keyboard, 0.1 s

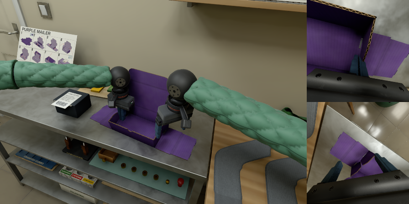R 85 459 483, -4 99 14, -90 2 -43, 97. L -119 548 651, 0 100 1, -89 0 46, 2. Base. Camera 563, 3 57 82, 100 -5 0

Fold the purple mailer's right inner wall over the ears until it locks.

R> d4 f1 s5 q2 z4 L> x2
